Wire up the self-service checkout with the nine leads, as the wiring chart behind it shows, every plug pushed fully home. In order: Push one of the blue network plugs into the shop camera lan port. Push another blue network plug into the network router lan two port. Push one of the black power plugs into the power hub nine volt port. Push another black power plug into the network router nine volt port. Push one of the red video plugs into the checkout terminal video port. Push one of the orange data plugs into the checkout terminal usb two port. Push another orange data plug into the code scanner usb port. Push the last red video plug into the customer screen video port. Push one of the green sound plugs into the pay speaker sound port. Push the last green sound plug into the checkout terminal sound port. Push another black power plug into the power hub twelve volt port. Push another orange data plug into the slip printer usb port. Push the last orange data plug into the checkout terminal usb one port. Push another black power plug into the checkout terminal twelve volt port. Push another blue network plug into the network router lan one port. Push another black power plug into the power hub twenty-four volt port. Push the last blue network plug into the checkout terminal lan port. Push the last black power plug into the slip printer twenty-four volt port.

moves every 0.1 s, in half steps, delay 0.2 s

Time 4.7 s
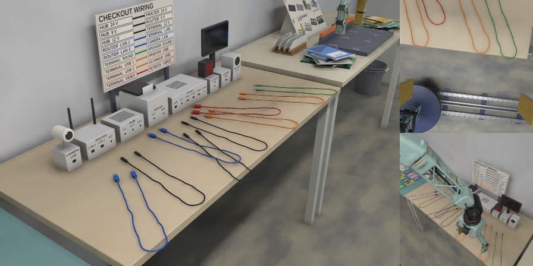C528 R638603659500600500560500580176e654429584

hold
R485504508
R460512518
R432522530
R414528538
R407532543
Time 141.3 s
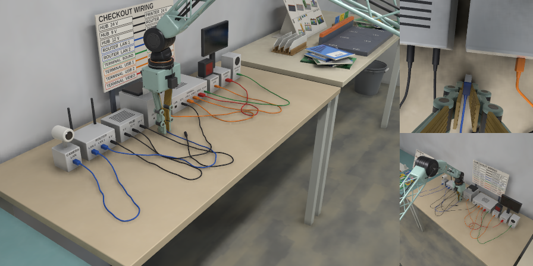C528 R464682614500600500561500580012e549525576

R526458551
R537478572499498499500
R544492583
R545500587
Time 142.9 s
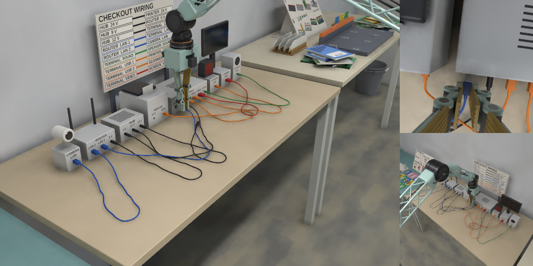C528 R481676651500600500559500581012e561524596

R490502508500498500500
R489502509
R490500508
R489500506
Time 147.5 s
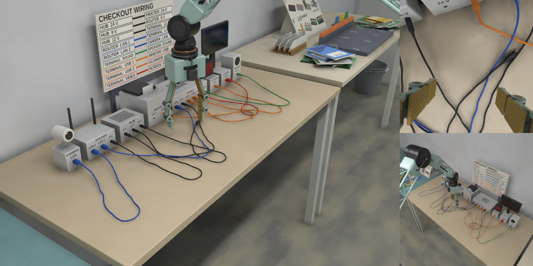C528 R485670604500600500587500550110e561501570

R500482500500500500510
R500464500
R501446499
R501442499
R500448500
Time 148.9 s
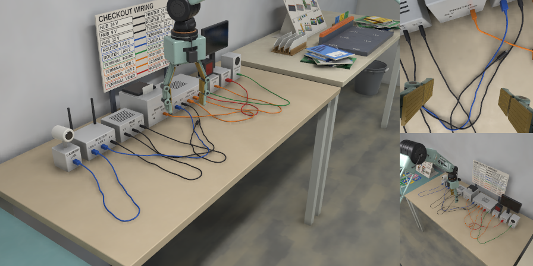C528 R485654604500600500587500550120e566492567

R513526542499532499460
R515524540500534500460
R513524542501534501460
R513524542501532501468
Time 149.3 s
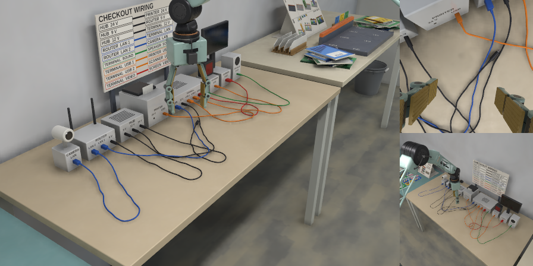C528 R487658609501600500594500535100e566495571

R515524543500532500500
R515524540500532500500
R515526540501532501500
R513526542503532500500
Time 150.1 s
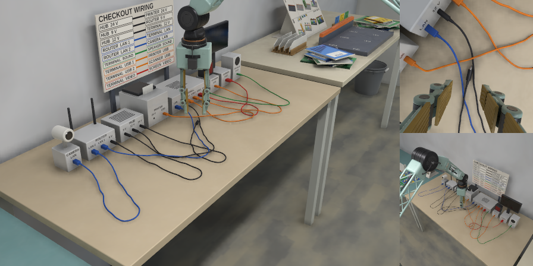C528 R493668627501600499599499486054e567503584

hold
R501498499
R503500500500498500477
R503506500500486500500
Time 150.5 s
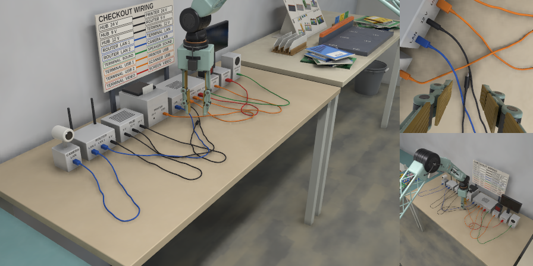C528 R494670630500600500598500478054e567504586

R506512500500474500500
R504516498500468500500
R503516500500468500500
R501516499500468500500
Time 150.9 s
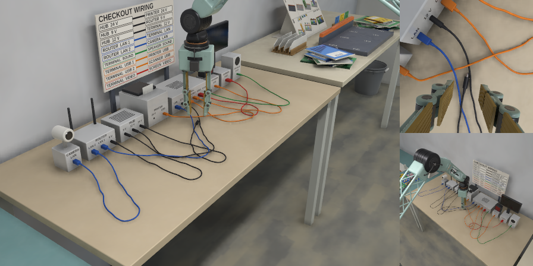C528 R495671630500600500599500489042e567504586

R500518500500472500500
R500524500500482500500
R500532500
R500532500
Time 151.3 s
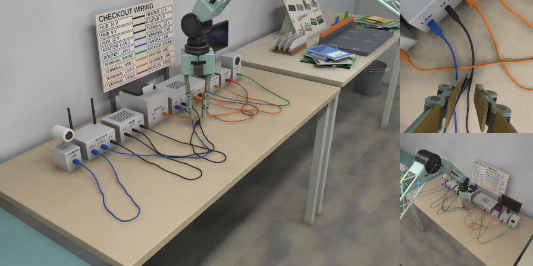C528 R495675630500600500599500512031e566506587

R500524500
R500512500
hold
hold
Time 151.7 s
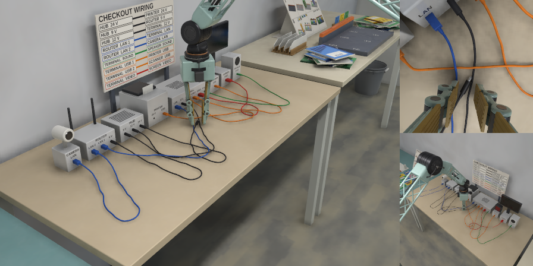C528 R495681630501600500599500515031e564511588

R501502499500500500469
hold
hold
R500502500
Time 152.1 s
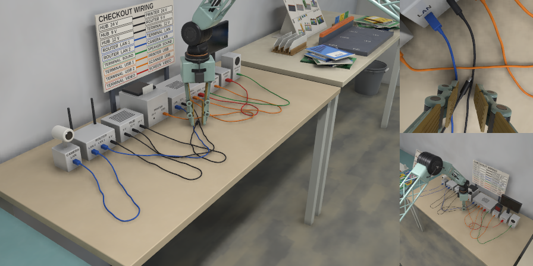C528 R496682630500600500599500515030e564510588

hold
hold
hold
hold
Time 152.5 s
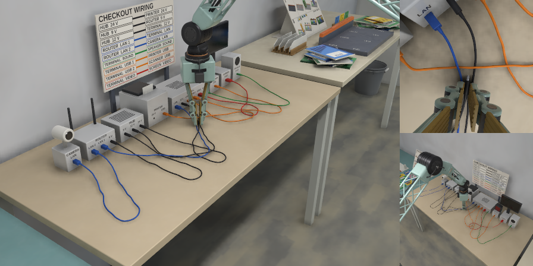C528 R496682630500600500599500515009e564511588

R500476500
R499450499
R487442496500490500500
R473458494500478500500
R460482491500470497500
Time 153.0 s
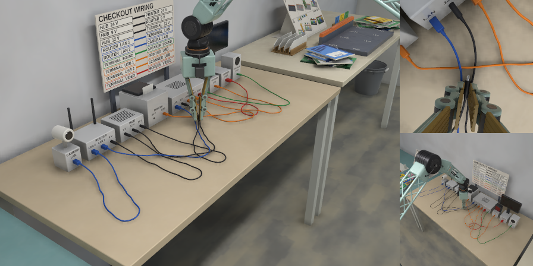C528 R495675630499600500599501516009e565507587

R451492488500468500500
R446502488500466500500
R447502487501466501500
R446502486500466503500
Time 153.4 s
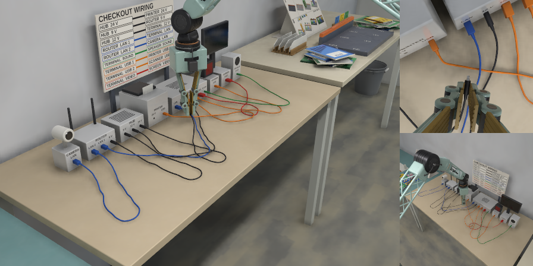C528 R486671628501600500593499538009e563507584

R447500487500466503500
R448502488500466503500
R447502487500466503500
R447506490500466503500
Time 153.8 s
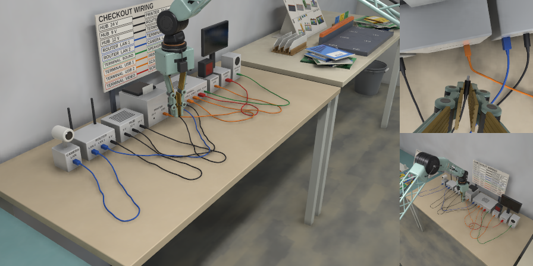C528 R474671625501600500579499561009e557514581

R450512495500466503500
R462520500500476503500
R472526504500488503500
R485520505500494503500
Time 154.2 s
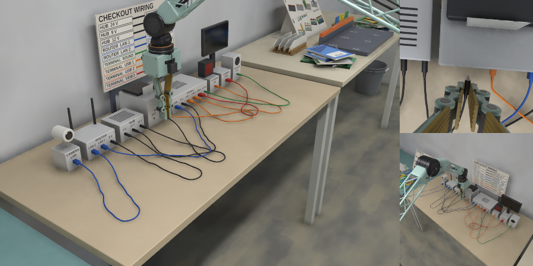C528 R464672623501600500562500579009e552522579

hold
hold
hold
hold
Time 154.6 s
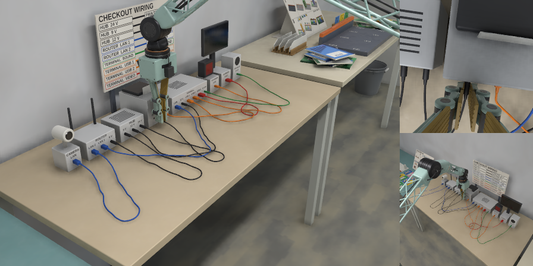C528 R461676624500600500558500581009e550528580

hold
R494498503
R492500506
R490500508
R492500506
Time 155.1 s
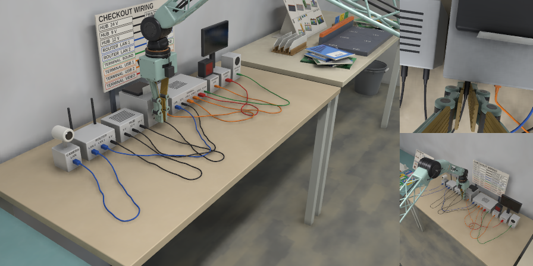C528 R460676624500600500558500581009e550527580

R492500506
R492502506
hold
hold
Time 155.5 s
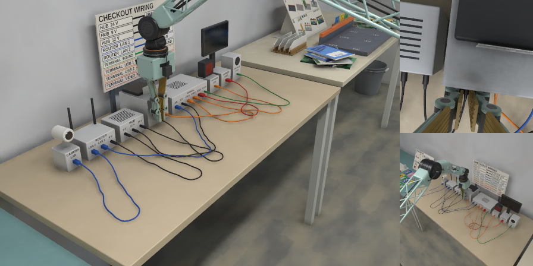C528 R459675625500600500558500581009e549530581

hold
R490500508
R485500511
R481502512
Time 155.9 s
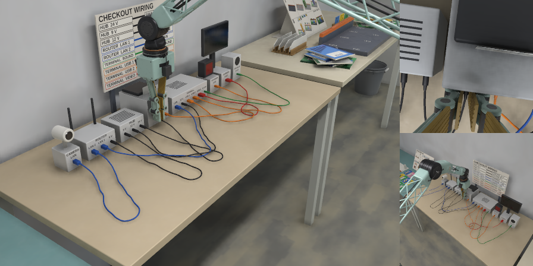C528 R458675626500600500558500581009e549530581

R482500514
R482500514
R485500511
R492500506
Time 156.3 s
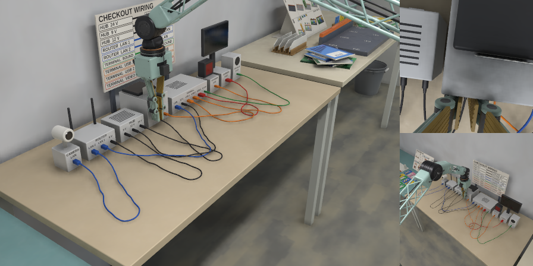C528 R457675627502600499558500581009e547534582

R500500500503500506510
R501500499
hold
hold
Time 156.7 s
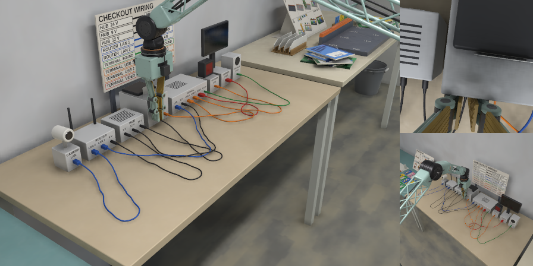C528 R457676627500600499559500581009e548532581

hold
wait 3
R501500499
hold
hold
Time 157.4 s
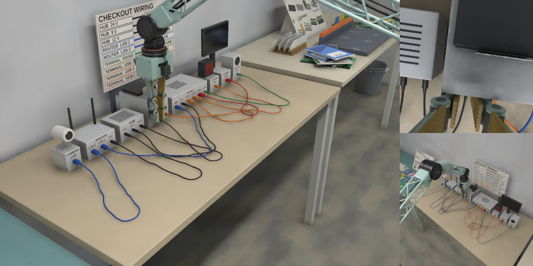C528 R457676626500600500559500581019e548531581

hold
R508474494
R521446486500500500540
R540426471500500500540
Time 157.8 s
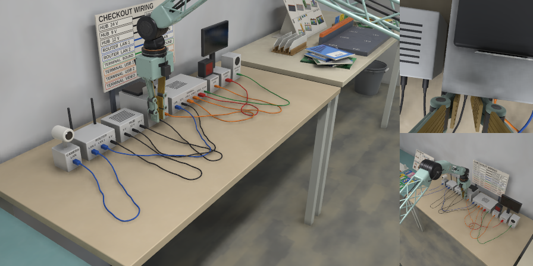C528 R458675626500600500559500581019e548531581

R557428458501500499540
R569430451500500497540
R570428450499500499540
R569434451498500496531
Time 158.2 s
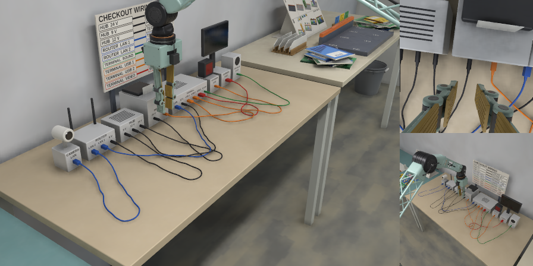C528 R467660619499600501558500581042e555514576

R567436453
R555448461
R541462473
R521482486
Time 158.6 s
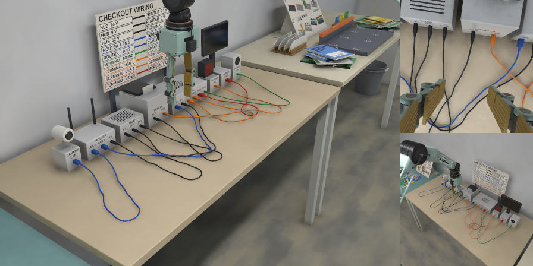C528 R482646608498600502558500581080e567492568

hold
hold
hold
R500500500
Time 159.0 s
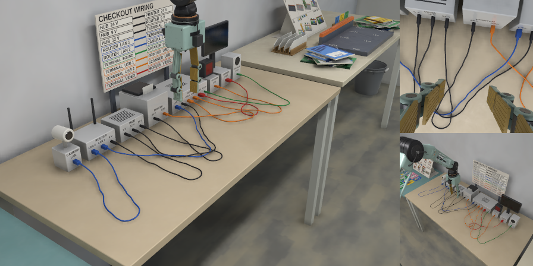C528 R486642606500600501558500581080e571486566

hold
hold
hold
hold
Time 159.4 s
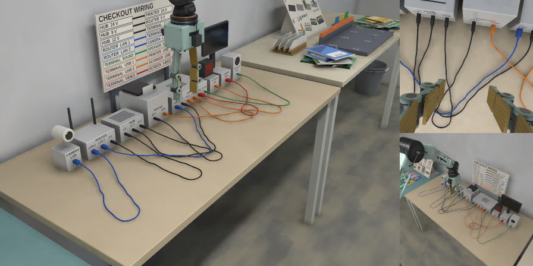C528 R486642606500600500558499581080e571487566

hold
hold
hold
hold
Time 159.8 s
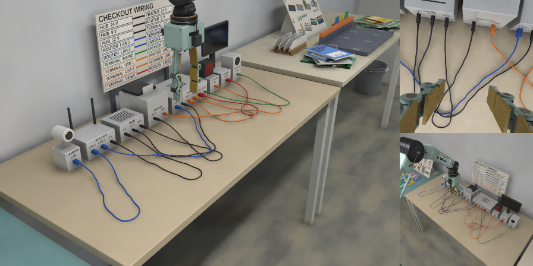C528 R486643606500600500558499581080e571487566

hold
hold
hold
hold
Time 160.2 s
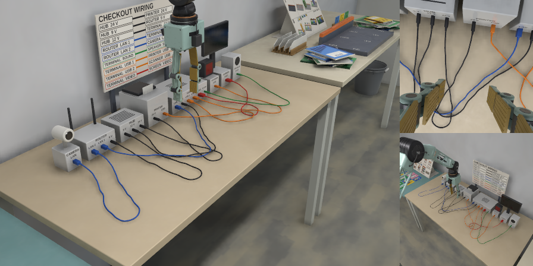C528 R486643606500600500558499581080e571487566

done
